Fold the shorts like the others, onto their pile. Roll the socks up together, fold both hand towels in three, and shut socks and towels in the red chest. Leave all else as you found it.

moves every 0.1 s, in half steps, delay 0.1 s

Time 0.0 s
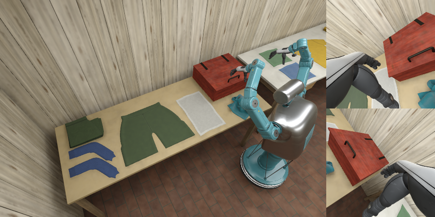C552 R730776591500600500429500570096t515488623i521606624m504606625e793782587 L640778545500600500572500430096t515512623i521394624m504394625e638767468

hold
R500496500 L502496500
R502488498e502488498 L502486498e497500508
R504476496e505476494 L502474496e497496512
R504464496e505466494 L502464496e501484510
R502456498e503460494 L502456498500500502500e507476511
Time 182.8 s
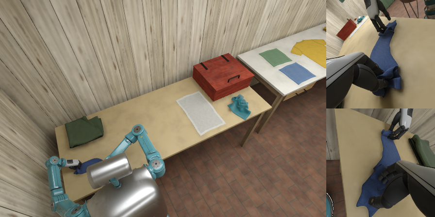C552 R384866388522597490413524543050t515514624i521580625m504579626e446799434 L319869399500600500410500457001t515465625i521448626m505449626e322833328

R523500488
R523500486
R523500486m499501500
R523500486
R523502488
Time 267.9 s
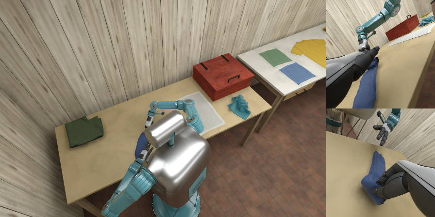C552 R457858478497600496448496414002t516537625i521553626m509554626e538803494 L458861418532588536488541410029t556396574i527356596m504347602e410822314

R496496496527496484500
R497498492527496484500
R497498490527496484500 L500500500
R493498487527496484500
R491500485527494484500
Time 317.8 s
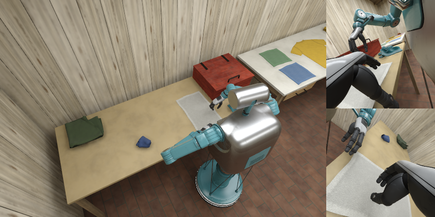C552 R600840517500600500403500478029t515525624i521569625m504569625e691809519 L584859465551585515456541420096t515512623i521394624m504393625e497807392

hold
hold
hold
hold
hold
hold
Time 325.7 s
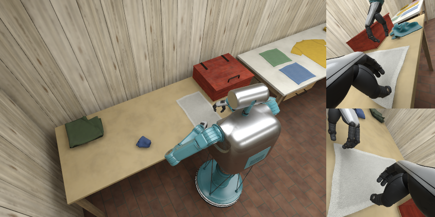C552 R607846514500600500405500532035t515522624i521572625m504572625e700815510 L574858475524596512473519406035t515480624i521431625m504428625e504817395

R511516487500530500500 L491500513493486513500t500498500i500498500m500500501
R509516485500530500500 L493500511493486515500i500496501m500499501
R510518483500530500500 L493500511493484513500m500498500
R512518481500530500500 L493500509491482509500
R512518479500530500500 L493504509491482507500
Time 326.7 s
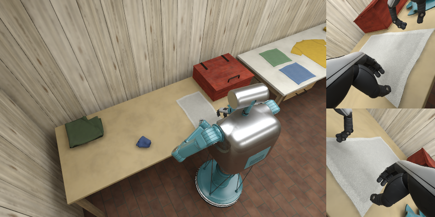C552 R613857504500600500440500580035t515522624i521572625m504572625e698829495 L569861481502600501505501400035t515478624i521428625m504428625e516830407

R507536487502524498500 L502522496496486504500
R505536490500518498500 L505528488500490502500
R503534494500514500500e499508484 L507526487502492500500
R503530494500510500500e503504490 L505520488502494500500
R502518498 L503512494
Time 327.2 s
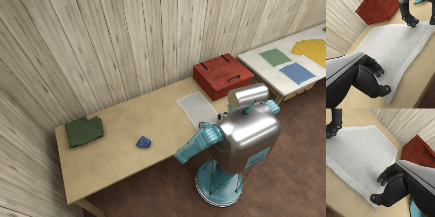C552 R615866501500600500456500590035t515522624i521572625m504572625e697834487 L570867479500600499516499401035t515478624i521428625m504428625e521833405

hold
L500500500
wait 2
R498504502 L500504502
R498508502 L500508502
R498510504 L500510502
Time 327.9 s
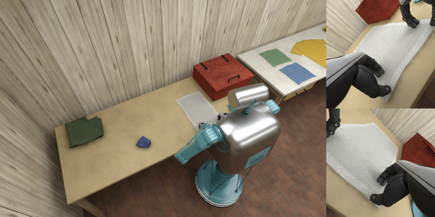C552 R615869501500600500457500590035t515522624i521572625m504572625e697834486 L570868479500600500516500401035t515478624i521428625m504428625e522834404

R500508502 L500510504
R500508502 L500510502
Rm500501500
Lm500499501
R500504500i500502501
Rm500502501 L500504500
hold
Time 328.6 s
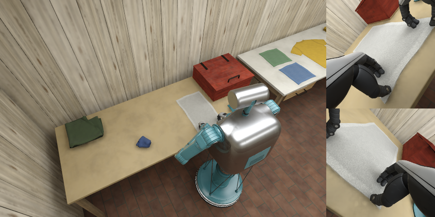C552 R614869501500600500457500590035t515521624i521571625m504571625e697834486 L570870479500600500516500401035t515479624i521429625m504429625e522834404

Rt500501501m500502501 Li501498500m500498501
Ri501503501
Lt501500500
Ri501503500
Rt500505500i500497500m500498501 Lt501497500i500501500m500502500
R500506504t500507499i500494500m500495500 L500504504t500495500i500504500m500505500
Rt500507499m500495500 L499504506
R500504504t500506500i500493500m500494500 L499506506t500496500i500504500m500505500
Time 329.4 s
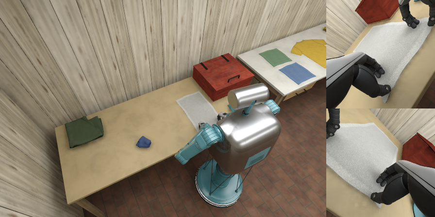C552 R614869502500600501457499590027t515526625i521568626m504569626e697834486 L570870480500600500516500401030t515476624i521431625m504431625e522834404

R498504504t500504500i500493500m500495500 L500504504t500496500i500503500m500505500
R497506506t500504500i500493500m500494500 L498504504t500496500i500503500m500505500
Rt500505500i500493500m500494500 L497506506t500496500i500503500m500505500
R500506504t500505500i500493499m500495500 L497506506t500495500i500503501m500505500
R500506504t500505500i500492499m500494500 L498506504t500495500i500503501m500505500
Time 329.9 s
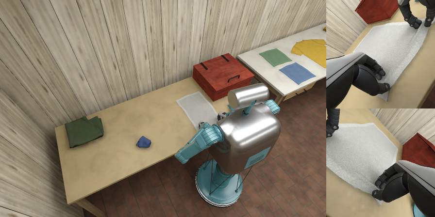C552 R613869503500600501457499590012t515533625i521559626m504560626e697834487 L570870481500600500516500401019t515472624i521437625m504439625e522834405

R498504504t500506500i500493500m500495500 L500506504t500495500i500504500m500505500
R498504504t500506500i500494500m500495500 L499506506t500495500i500505500m500505500
R497506506t500508499i500493498m500494499 L497504506t500494500i500505500m500505500
R497506506t500504499i500494498m500494500 L497504506t500494500i500504500m500505500
R499506506i500497499m500494500 L497506506t500494500i500505500m500505500
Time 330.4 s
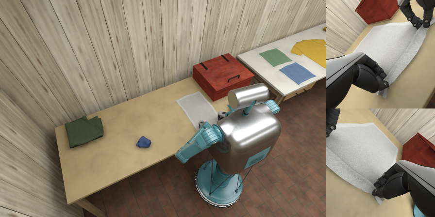C552 R613869505500600500457500590002t515535626i522552626m504552626e696834487 L569869482500600500516500401006t515465625i521444625m504446625e522834406

R499504506t500507498m500499499 Lt501493499i500505500m500505500
Rt501515496i499493498m500498498 L498506504t501497499i500506500m500506500
R500506504t502522493i498489496m500496497 L498506502i500507499
Rt502526491i498486494m501494497 Lt501491498i500504499m500502499
L500506498t501482495i499507497m500503497
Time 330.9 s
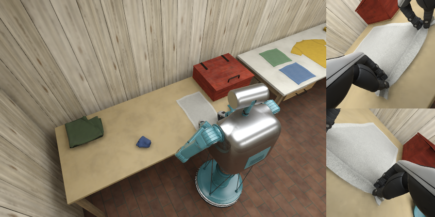C552 R612869505500600500457500590000t515535626i521550626m504551625e695834488 L569869484500600500516500401002t515467626i522449626m504451627e523834407

Ri498486494 Lt502475492i498510495m500506496
Rm500493496 Lt503473490i498512494m501507496
Lt503474491
hold
hold
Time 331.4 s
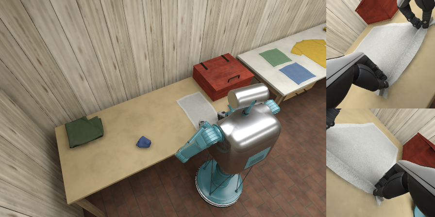C552 R612869505500600500457500590000t514536626i518551626m504551625e695834488 L570869483500600500516500401000t514465626i519449626m505451625e523834407

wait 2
R502500502 L496500502
R502494502498500498500 L494494503498500502500
R501486506496500498500 L491488505496500502500
R499478508494500497500 L491482507494500499500
R497474512492500497500 L491476511492500499500
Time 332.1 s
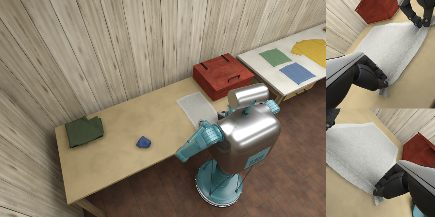C552 R612868506501600498457502590000t513537626i518551626m504551625e695834488 L569868484500600498516498401000t514464626i519448626m505451625e522834409

R493474515488500495500 L490472519488498499500
R490472525487502493500 L488472525484498497500
R487474531485500491500 L485474529484498497500
R485476531485500493500 L485476531484498497500
R485480533487500493500 L485478531484498497500
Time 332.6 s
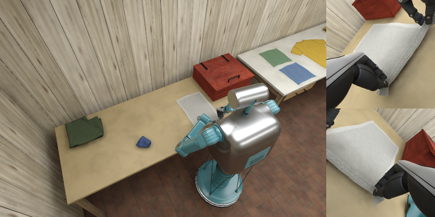C552 R610861511506599488458514590000t513536626i518551626m504551625e687833494 L566861489502599487517487402000t514464626i519448626m505451625e523833419

R485482533487500493500 L485482531484498499500
R485484535487500493500 L483484533486496499500
R485486535486500495500 L483486537486496497500
R483488537486500495500 L483486537486496497500
R483490539489500493500 L483488537486498497500
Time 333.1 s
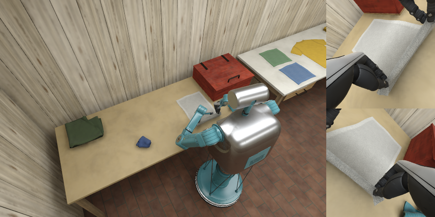C552 R606856519512596475459528587000t514536626i518551626m504551625e678831501 L562856497505596473520473406000t514464626i519448626m505451625e525830432

R483492539489500493500 L483490537486498497500
R483494537486500495500 L481494536486496497500
R483498537486500495500 L481498538486496497500
R483502537488500495500 L481502538486496497500
R483504539490500495500 L483504537488496497500e503474536
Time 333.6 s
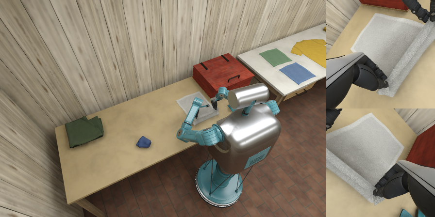C552 R602854528517591463461541583000t514536626i518551626m504551625e668826508 L558854507509592461521460411000t514464626i519448626m505451625e527825443

R483508539490500495500 L483508537488498497500e497470536
R483512537490500495500 L481512536488498497500e493464536
R483514537490500495500 L481514536488496497500e493462536
R485514537490500495500 L483514537490496497500e497462536
R485516533488500495500 L483518535490496497500e501462534
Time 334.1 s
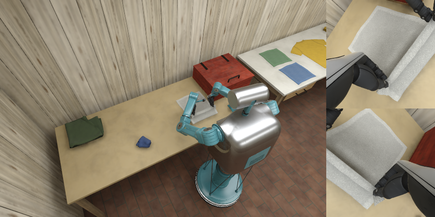C552 R597856538521586454463551578000t514536626i518551626m504551625e660821512 L553856516513586450522448417000t514465626i519448626m505451625e527816454

R485518531490500495500e472468520 L483520533490496497500e507464535
R487520529492500495500e478464524 L483520529490498499500e513472531
R490524527492500495500e478466520 L486524525492498499500
R490528523494500497500e479472514 L488528525494498497500
R490528521494500497500 L488528523494498497500
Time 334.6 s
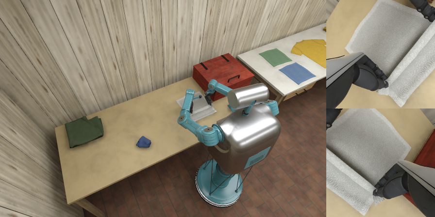C552 R594861546526580446466560572000t514536626i518551626m504551625e652813517 L549861524517580442523440423000t514465626i519449626m505451625e530808463

R492526517496500498500 L490528517494498499500
R495524516496500498500 L493524513496500500500
R495518510 L493518507498500500500
R497514506498500500500 L495512506
L498508502
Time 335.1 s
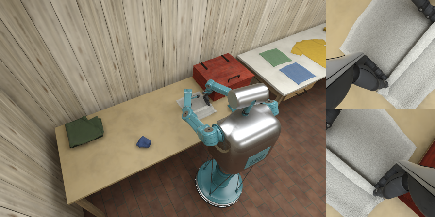C552 R592867550527577442467564570000t514536626i518551626m504551625e645808518 L547867529519577439523436427000t514465626i519449626m505451625e537803469

L498504502500500500500
L498502500
hold
L500500498
R502498500502500498500t503516494i503494497m500501499 L500498498t503484494i501505497m499500498
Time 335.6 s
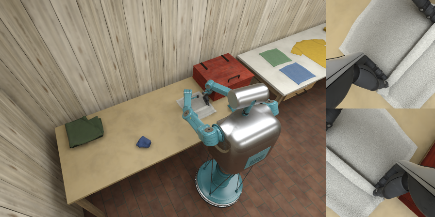C552 R591868550527577442467564569000t514536626i518551626m504551625e644808518 L547868529519577439523436427000t514465626i519449626m505451625e538803469

R502496498t502499498i503511501m500513501 L500494498t502501498i502491500m499487500
R502494498502498500500t501487499i502519500m500516500 L500494496502500500500t501513499i502482500m499481501
R500494496502498502500t501483499i501520500m500516500 L500494496t501516500i501481500m500484500
R500494496504500502500t500487500i500513499m500514500 L500494496502500500500t500513500m500488500
R500496496m500511501 L500494498504500500500t500505500m500490500
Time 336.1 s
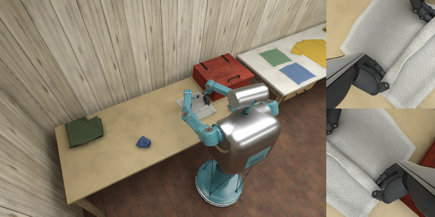C552 R592867550527578443467563570024t515527624i521567626m504565624e646809518 L547867528519578440523437426024t515474625i521433626m504435625e536804468

R502496496502500500500i500504500m500508501 L500496498i500496500m500492500
R502496498m500506501 L500496496502500500500
R502496498502500502500i500501500 L502494496502500502500i499500500
R500494498502500502500i500499500 L500494498502500502500
R498496502504500502500i500498500m500501500 L498496504504500500500i500502500m500501501
